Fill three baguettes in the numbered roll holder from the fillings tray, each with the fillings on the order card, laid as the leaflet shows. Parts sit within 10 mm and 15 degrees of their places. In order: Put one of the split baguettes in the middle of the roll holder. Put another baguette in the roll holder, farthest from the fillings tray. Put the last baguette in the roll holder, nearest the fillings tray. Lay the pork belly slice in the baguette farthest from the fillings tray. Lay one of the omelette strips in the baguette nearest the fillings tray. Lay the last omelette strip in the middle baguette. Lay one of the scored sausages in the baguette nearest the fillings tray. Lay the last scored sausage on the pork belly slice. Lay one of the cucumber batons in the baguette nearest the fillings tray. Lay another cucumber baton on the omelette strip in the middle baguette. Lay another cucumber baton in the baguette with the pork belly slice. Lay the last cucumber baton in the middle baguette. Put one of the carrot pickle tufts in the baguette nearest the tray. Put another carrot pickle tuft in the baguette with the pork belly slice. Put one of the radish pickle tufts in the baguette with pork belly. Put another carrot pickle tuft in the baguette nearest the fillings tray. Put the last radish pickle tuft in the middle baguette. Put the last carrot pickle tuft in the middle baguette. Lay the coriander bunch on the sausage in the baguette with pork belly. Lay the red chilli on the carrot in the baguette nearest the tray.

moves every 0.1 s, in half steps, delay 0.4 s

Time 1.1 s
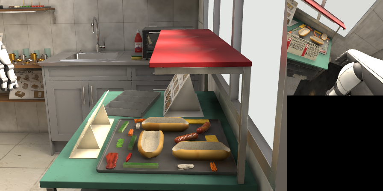C515 R376560515500600500593500463137t521485675i530648677m506649678r482650673l460647646e275486599

hold
E490502
E464507
E431514
E405519
E396521
E408519
E437513
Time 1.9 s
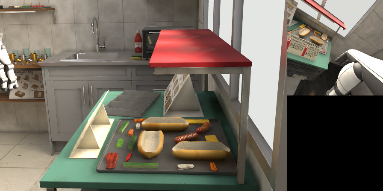C515 R376560515500600500593500463137t521485675i530648677m506649678r482650673l460647646e275486599

hold
hold
hold
hold
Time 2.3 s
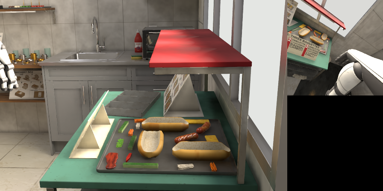C515 R376560515500600500593500463137t521485675i530648677m506649678r482650673l460647646e275486599

hold
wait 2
B504502502
B512506507
R503500501 B522512514
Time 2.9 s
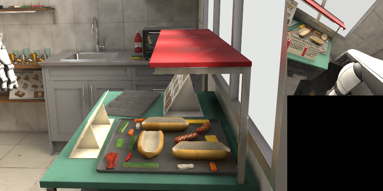C515 R376560515500600500593500463137t521485675i530648677m506649678r482650673l460647646e275486599

B532517519
B540521524
B546524528
B552528532
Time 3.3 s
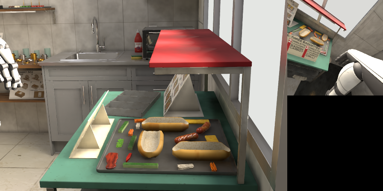C515 R383560518501600500594499465137t521484675i530648677m506649678r482650673l460647646e280486600

B555530534
B557531535
B557531535
B554530534
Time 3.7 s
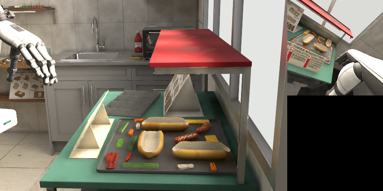C515 R408560529500600500596500471137t521484675i530648677m506649678r482650673l460647646e296486602

B551528532
B546525529
B540521525
B531516519
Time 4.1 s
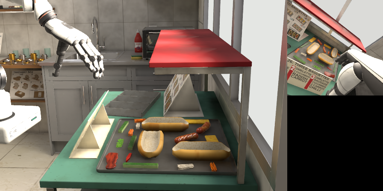C515 R446560551500600500599500483137t521484675i530648677m506649678r482650673l460647646e329486611

B522511513
B513507508
hold
hold
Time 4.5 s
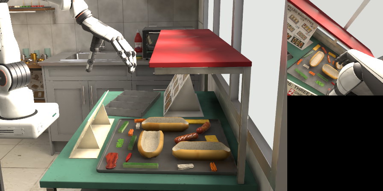C515 R468560566500600500600500490137t521484675i530648677m506649678r482650673l460647646e345486617

hold
hold
hold
hold
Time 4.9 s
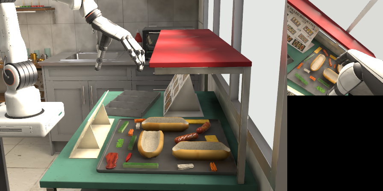C515 R473560570500600500600500492137t521484675i530648677m506649678r482650673l460647646e351486620

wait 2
Re500506500
Re498512500
Re498518500
R498496500e498522500
Re500526500
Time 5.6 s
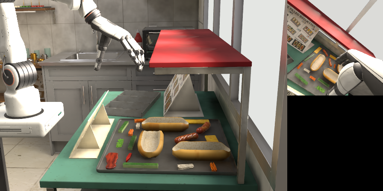C515 R473560570500600500600500492137t521484675i530648677m506649678r482650673l460647646e351486620

Re500528500
Re500532500
Re502536500
Re502538500
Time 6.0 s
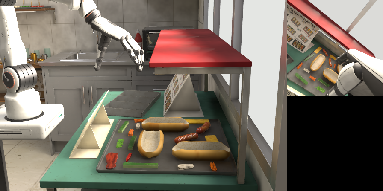C515 R473560570500600500600500492137t521484675i530648677m506649678r482650673l460647646e351490620

Re503538497
Re503538497
Re503538497
Re505538497
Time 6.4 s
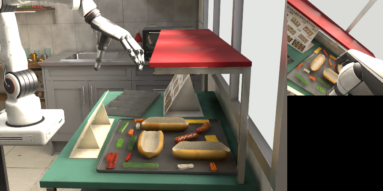C515 R473560570500600500600500492137t521484675i530648677m506649678r482650673l460647646e351499620

Re505540497
Re507540496
Re507540496
Re507540496
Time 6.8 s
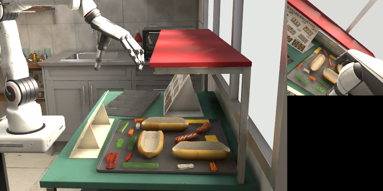C515 R473560570500600500600500492137t521484675i530648677m506649678r482650673l460647646e351505620

Re509540496
Re509540494
Re509540494
Re509536494
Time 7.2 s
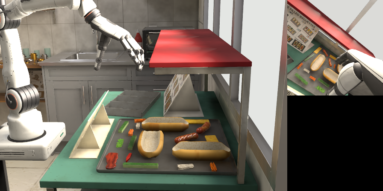C515 R473560570500600500600500492137t521484675i530648677m506649678r482650673l460647646e352514619

Re509530494
R500502498e507522496
Re505516497
hold
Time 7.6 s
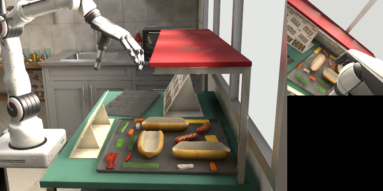C515 R473560570500600500600500492137t521484675i530648677m506649678r482650673l460647646e354525618

R498500500e502510500
hold
hold
hold
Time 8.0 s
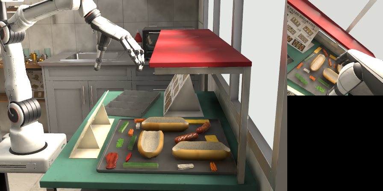C515 R473560570500600500600500492137t521484675i530648677m506649678r482650673l460647646e356529617

hold
hold
Ri501500500r500493501l500499500
Ri502500500m501500500r500461498l502479508
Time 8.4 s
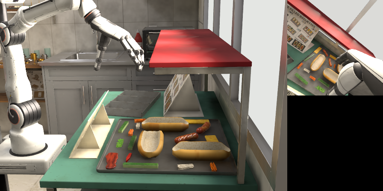C515 R473560570500600500600500492137t521484675i530648677m506649678r482650673l460647646e356529617

Ri503500500m503500500r502417467l507436502
Rr503420431l510413467
Rm502500500r502457431l507436435
Rr501490462l503477442
Ri501500500r501499491l500500471
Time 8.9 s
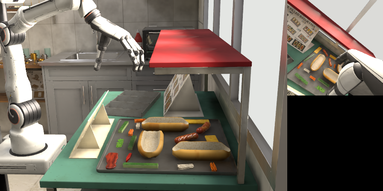C515 R473560570500600500600500492137t521485675i532648677m507649678r483602667l463618654e356529617

Rr501500497l501500494
R502504498t500504501i500493501m500496500r501501494l501500497
R505514493t500510501i500487501m500490500
R510528488t500511501i500486500m500488500l500501498
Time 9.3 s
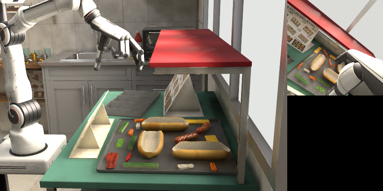C515 R473560570500600500600500492137t521484675i533648677m509649678r485556600l470555588e356529617

R516544480t500513500i500490500m500488500
R522560470500502500500t500505500m500495500
R525572466t500505500m500495500
R529578463t500503500i500498500m500499500
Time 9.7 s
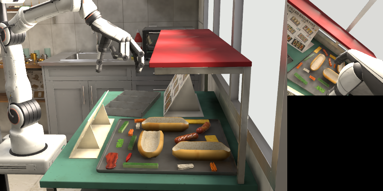C515 R474563569500600500600500492123t522494677i534635678m509640678r486557594l470555585e357529617

R534580460t500508501i500496500m500497500r500500497l500500498
R540576458t500501500i500501500m500499500r499500500l501500500
R546572459i500501500m500498500l500500501
R550570458r500500501l500500501
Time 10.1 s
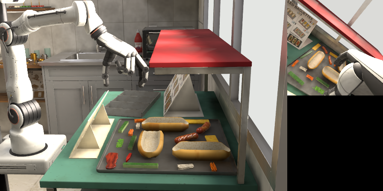C515 R480579561499600501600501492109t522501677i533630678m509633678r486557594l470555585e361529614

R552568458
R549562461
R542550468499502496500
R533540474
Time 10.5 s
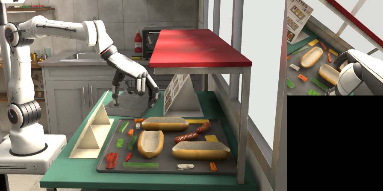C515 R490595552499600501600501492107t522503677i533630678m509631678r486557594l470555585e372530607

R523528483
R514514489
hold
hold
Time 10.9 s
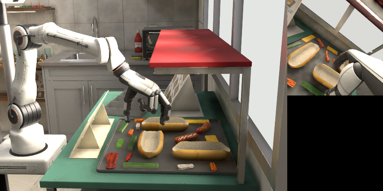C515 R500607545499600501600501491107t522503677i533630678m509631678r486557594l470555585e382533600

hold
hold
hold
hold
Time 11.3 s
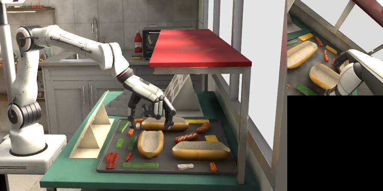C515 R502609543500600501600500491107t522503677i533630678m509631678r486557594l470555585e383533598

hold
R497496503
hold
R498498500
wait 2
R498508500
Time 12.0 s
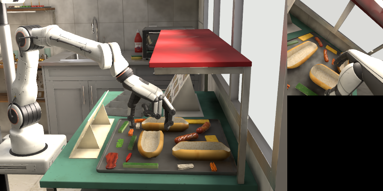C515 R501609543500600501600500491107t522503677i533630678m509631678r486557594l470555585e383533599

R498520500498498500500
R500534500
R500540500500498500500
R498540500500498500500
R498530500
R498524500
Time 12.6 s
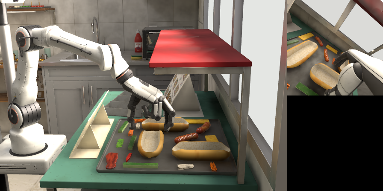C515 R501612543500600500600500491107t522503677i533630678m509631678r486557594l470555585e384534598

R498520500500500500500
R498512500
hold
hold
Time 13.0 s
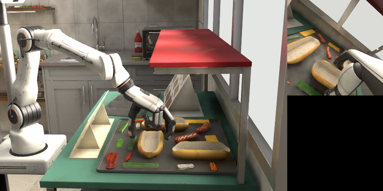C515 R501620543500600500600500492107t522503677i533630678m509631678r486557594l470555585e385534597

Rt500505500i500496500m500496500
Rt500511500i500491500m500490500
Rt500512500i500489500m500488500
Rt500512500i500489500m500488500
Rt500501500i500501500m501500500
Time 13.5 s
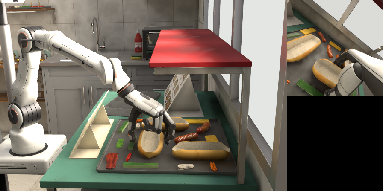C515 R501623543500600500600500492106t522503677i533630678m509631678r486557594l470555585e386534597

Rt500505500i500501500m500500499r500500498l501500499
Rt500509500i500499500m500499499r500500496l501501496
Rt500510500i500496500m500496499r500500496
Rt500510500i500494500m500494500r500500496l501501496
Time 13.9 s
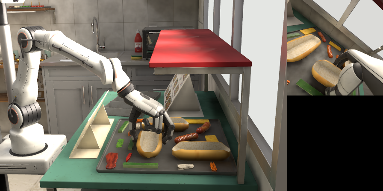C515 R501623543500600500600500492088t522511677i534620678m509620678r486557594l470555585e386534597

Rm500493500r500500496l501501497
Ri499494500r500500496l501501497
Rr500501496l500501497
Rt501510500r499501496l500500497
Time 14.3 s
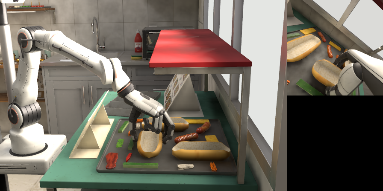C515 R501623543500600500600500492088t522513677i534622678m509622678r486557590l470556581e386534597

R498492502r499501496l500501497
R497480503502498500500
R496464509503496497500r500501497l500501497
R494452518503492497500
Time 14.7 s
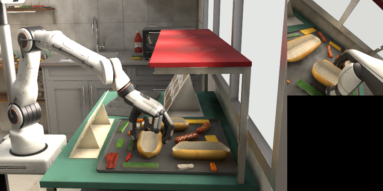C515 R501623543500600500600500492086t522513677i533620678m509620678r486558585l470558577e386534597

R491446533504488499500r500502498l500501498
R487448552506482499500
R486456567504478499500
R485464581502476502500
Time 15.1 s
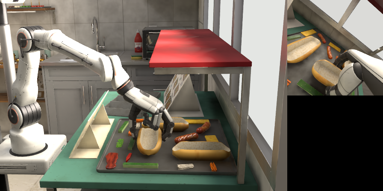C515 R501619544500600501600500494086t522513677i533620678m509620678r486558582l469559574e384534598

R484476594502474502500
R483486600502474502500
R485490606502474502500
R485494606500472500500
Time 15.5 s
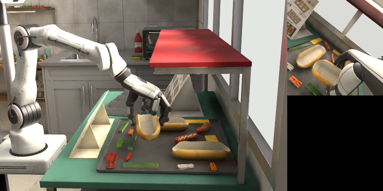C515 R499607557501600504600498509086t522513677i533620678m509620678r486560580l469560572e379532603

R485498606500472500500
R485500606502474502500
R484500604502474502500
R485500606500472500500
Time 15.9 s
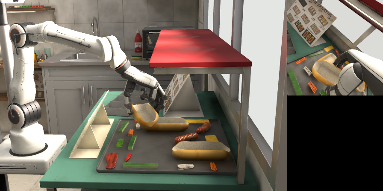C515 R496605579500600503596499528086t522513677i533620678m509620678r486560580l469560572e372530608

R485502606500472500500
R485504606500472502500
R484504604502474500500
R485504606502474500500
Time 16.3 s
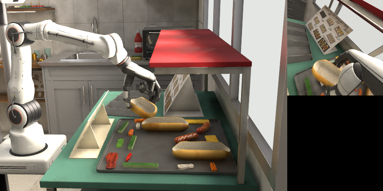C515 R492605601499600502588500547086t522513677i533620678m509620678r486560580l469560572e368530612

R484504604502472500500
R486506602502472500500
R486508603502474500500
R486508603502474500500
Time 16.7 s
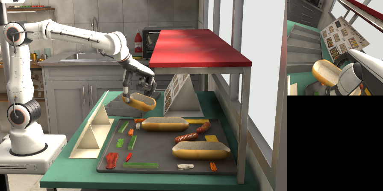C515 R489606625499600500577500564086t522513677i533620678m509620678r486560580l469560572e366529613

R486508603502474500500
R486508603504474499500
R486510603504474501500
R486508602502474500500
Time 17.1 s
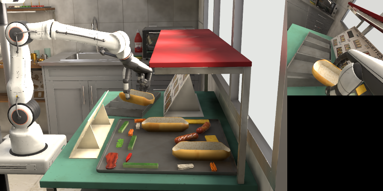C515 R486607647499600499562501579086t522513677i533620678m509620678r486560580l469560572e369530614

R486508595502474500500t499510500i500496500r499501499
R488506585504478499500
R492506565504484499500
R493504544502488500500
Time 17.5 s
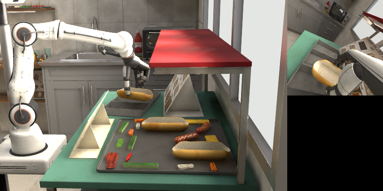C515 R484609670499600499544501590086t522513677i533620678m509620678r486560580l469560572e375530617

R496502528502492500500
hold
R498498500
hold
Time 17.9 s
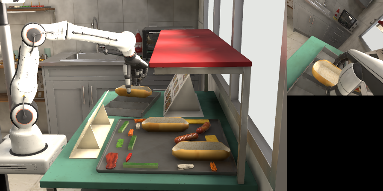C515 R482611687499600499530501595086t521513677i533620678m509621678r485561579l469560572e381532621

hold
hold
hold
R497498497t501510499
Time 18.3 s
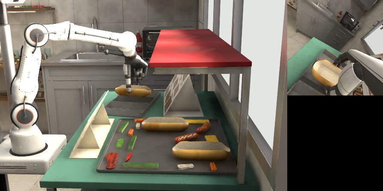C515 R481611690500600499528501596086t521513677i533620678m509621678r485561579l469560572e382532621

hold
R497498497
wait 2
R499512494
R498528492502498500500
